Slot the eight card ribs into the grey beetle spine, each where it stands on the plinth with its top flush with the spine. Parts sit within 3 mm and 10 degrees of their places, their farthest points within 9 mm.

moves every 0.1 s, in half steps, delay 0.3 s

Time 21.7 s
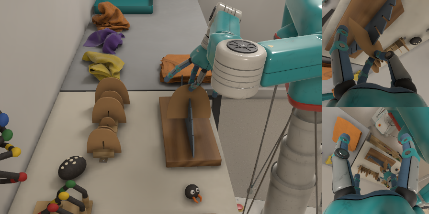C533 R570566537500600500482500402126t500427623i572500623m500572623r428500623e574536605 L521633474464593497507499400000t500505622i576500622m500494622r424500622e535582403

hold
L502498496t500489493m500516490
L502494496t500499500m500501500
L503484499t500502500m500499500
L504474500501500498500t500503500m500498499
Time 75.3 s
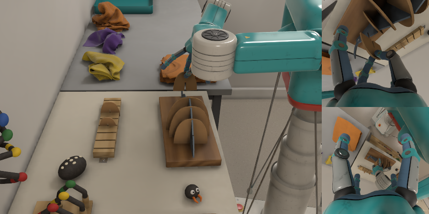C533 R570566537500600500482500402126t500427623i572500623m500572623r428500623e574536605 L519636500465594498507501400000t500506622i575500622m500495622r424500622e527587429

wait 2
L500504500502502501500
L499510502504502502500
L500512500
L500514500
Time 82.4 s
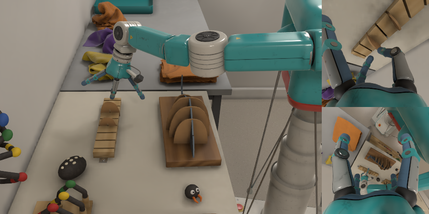C533 R570566537500600500482500402126t500427623i572500623m500572623r428500623e574536605 L458656500473596500502500400017t500515623i596500609m500485623r404500608e528597454

L503504499
L503500499
hold
hold
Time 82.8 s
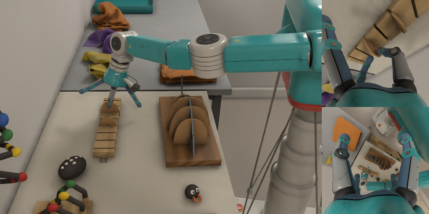C533 R570566537500600500482500402126t500427623i572500623m500572623r428500623e574536605 L457662500473596499502500400017t500515623i596500609m500485623r404500608e529600456

hold
Lt500495500m500505500
L501496498
Lm500505500
Lt500495500m500506500
Lt500495500m500506500
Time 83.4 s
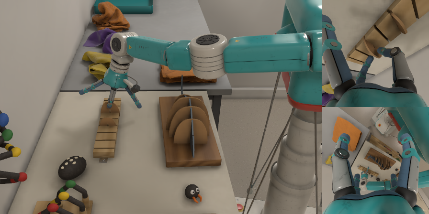C533 R570566537500600500482500402126t500427623i572500623m500572623r428500623e574536605 L457662500473596499502500400014t500513623i596500609m500486623r404500608e529600456

L501496498m500506500
L501484498t500495500m500506499
L503470499t500496497m500508495
L506456497t500487491i496500503m500520486r503500502e491474477
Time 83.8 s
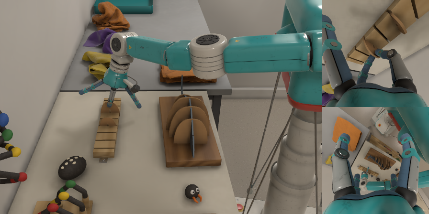C533 R570566537500600500482500402126t500427623i572500623m500572623r428500623e574536605 L457662499473596499502500400002t500508623i596500609m500492624r404500608e529600456

L515446488t500481485i495500504m500529476r505500504
L534440473t500479484i495500504m500529475r505500505
L555442459t500480485i495500504r505500504
L571444447502498501500i495500504r505500504
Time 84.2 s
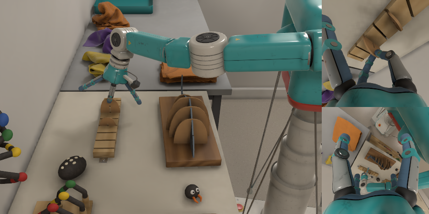C533 R570566537500600500482500402126t500427623i572500623m500572623r428500623e574536605 L458655499473596499502500400000t500506623i594500610m500494623r405500610e527595450

L578446441i494500504m500529476r507500505
L581448441i494500504e517468398
L584452438501498498500i494500504e524470402
L587458437i494500503e530474407
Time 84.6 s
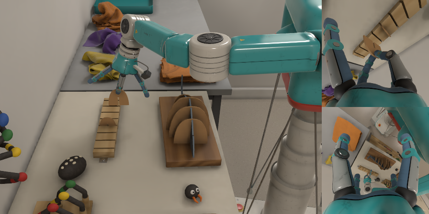C533 R570566537500600499482499402126t500427623i572500623m500572623r428500623e574536605 L470644489472596499503500400000t500506622i589500615m500495623r413500616e527589427

L585462436501498498500i494500503e534474414
Re501496503 L585464436
L588472435500498500500i495500503
L589478434
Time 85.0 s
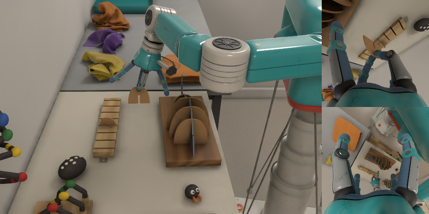C533 R570566537500600500482499402126t500427623i572500623m500572623r428500623e574536605 L488634476472596500504501400000t500506622i582500619m500495623r418500619e533583407

L589490434
L586504434501500498500
L581520441
L562540455
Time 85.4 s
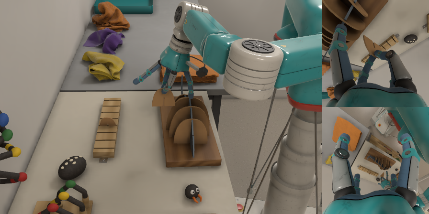C533 R570566537500600499482499402126t500427623i572500623m500572623r428500623e574536605 L506629461471596500505501400000t500506622i577500622m500495623r418500619e545578390

L537550472
L518542487500498500500
L506524497
L502508501
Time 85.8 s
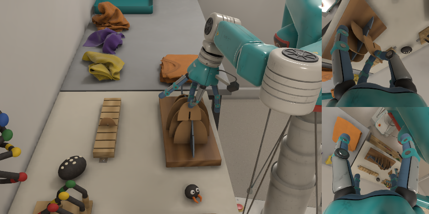C533 R570566537500600500482500402126t500427623i572500623m500572623r428500623e574536605 L521635450471596500505502400000t500506622i576500622m500495623r418500619e555578379

hold
hold
hold
hold
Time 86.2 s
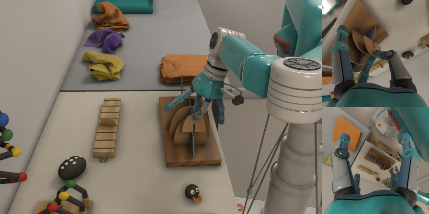C533 R570566537500600500482500402126t500427623i572500623m500572623r428500623e574536605 L522640449471596500506502400000t500506622i576500622m500495623r418500619e555580379

L500502500503502499500
L500506500504504500500
L501510498504502500500
L502514501
L500516500
L500516500
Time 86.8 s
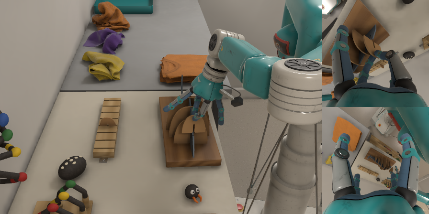C533 R570566537500600500482500402126t500427623i572500623m500572623r428500623e574536605 L522642449472596502505504400000t500506622i576500622m500495623r418500619e556580378

L501520498
L503526499
L504528497
L501522498
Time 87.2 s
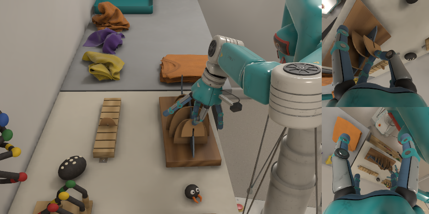C533 R570566537500600500482500402126t500427623i572500623m500572623r428500623e574536605 L522645449471596503505505400000t500506622i576500622m500495623r418500619e556583378

L501518498
L503514499
L502508501
L501506503
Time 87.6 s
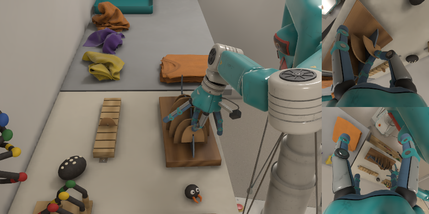C533 R570566537500600500482500402126t500427623i572500623m500572623r428500623e574536605 L522651449472596503505505400000t500506622i576500622m500495623r418500619e556585378

hold
L501504498
hold
Lt500481487i501500499m500530475r498500499
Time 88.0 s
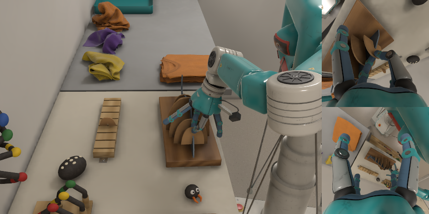C533 R570566537500600500482500402126t500427623i572500623m500572623r428500623e574536605 L522652449471596503505505400000t500505622i576500622m500494623r417500619e555586379

hold
hold
Li499500500
L500502500
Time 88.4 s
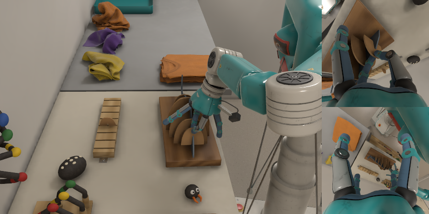C533 R570566537500600500482500402126t500427623i572500623m500572623r428500623e574536605 L522652449471596503505505400000t500505622i576500622m500495623r416500618e555586378

hold
L501504498
hold
L501504498
hold
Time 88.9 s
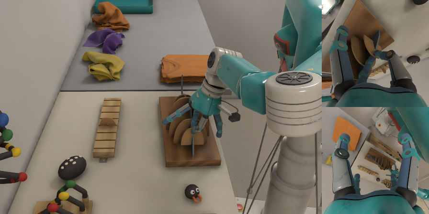C533 R570566537500600500482500402126t500427623i572500623m500572623r428500623e574536605 L522652449471596503505505400000t500506622i575500622m500495623r416500618e555586379

hold
hold
hold
hold
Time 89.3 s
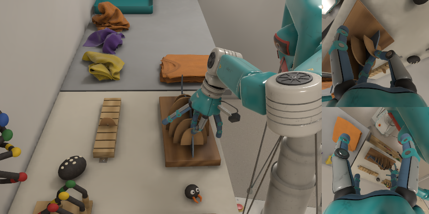C533 R570566537500600500482500402126t500427623i572500623m500572623r428500623e574536605 L522652449471596504505505400000t500506622i575500622m500495623r416500618e555586378

L502500496507500499500t500490494m500516489
L502494496513500500500t500501500m500501500
L502490496513500500500t500502500m500499500
L502488496509500500500t500503500m500498500
L504484497509500500500t500503500m500497499
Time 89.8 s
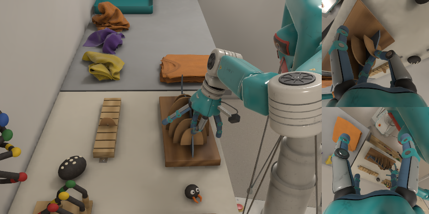C533 R570566537500600500482500402126t500427623i572500623m500572623r428500623e574536605 L522652449471595508505510401000t500506622i575500622m500493623r416500618e558585377

L504484497511498501500t500504500i506500497m500495499r497500498
L504486497509498500500i512500494r495500496
L503488499507498499500i515500491
L502490501t500502500i513500492r491500493
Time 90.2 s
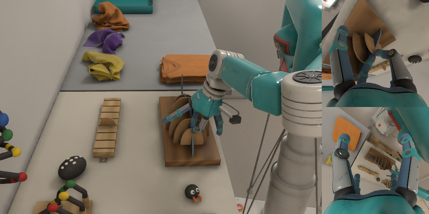C533 R570566537500600500482500402126t500427623i572500623m500572623r428500623e574536605 L522650449471594515505518402006t500510623i575500622m500490623r415500618e562583374

Li510500493
Lt500501501i507500495
Li505500496r495500495
Lt500497500m500504500r497500497
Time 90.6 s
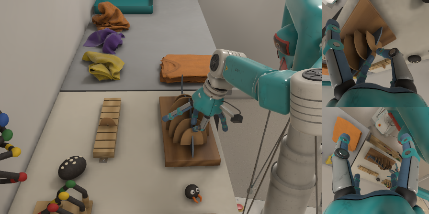C533 R570566537500600500482500402126t500427623i572500623m500572623r428500623e574536605 L522648449471594518506521402012t500513622i591500613m500487623r409500613e563582373

L507498499t500495500i502500498m500505500
L512498499t500495500
L512500499t500495500m500505500
L509500500t500495500m500505500
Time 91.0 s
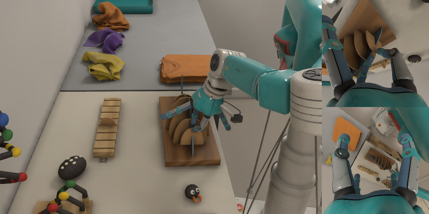C533 R570566537500600500482500402126t500427623i572500623m500572623r428500623e574536605 L523648449471594518506521402009t500511623i595500609m500489623r407500611e563581373

L506506501t500495500m500505500
L502512501t500498499m500503498
L502520501t500494497i498500502m500510495r498500499
L503526499t500494496i496500504m500510494r501500500
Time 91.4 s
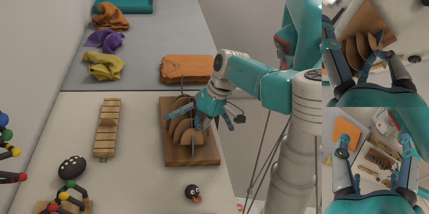C533 R570566537500600500482500402126t500427623i572500623m500572623r428500623e574536605 L524649449471594518506521402000t500505623i596500608m500493624r407500611e564582373

L501528498i495500504r501500501
L501524498i495500504m500510495r503500503
L500518500t500493497i496500503m500511494r505500504
L500514500t500492496i495500504m500513493
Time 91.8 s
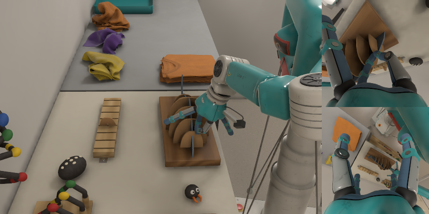C533 R570566537500600500482500402126t500427623i572500623m500572623r428500623e574536605 L525654449471594518506521402000t500503622i593500611m500495623r407500611e563585373

Li494500504m500513493
Lt500494497i496500503m500509496r503500502
Li499500501
Li499500500
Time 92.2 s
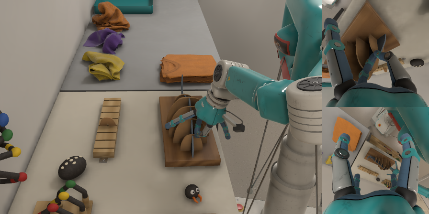C533 R570566537500600500482499402126t500427623i572500623m500572623r428500623e574536605 L525655449470594519506521402000t500504623i588500615m500496622r412500615e563586373

Li501500499
Li502500498
Li501500499
hold
L499510497m500508496
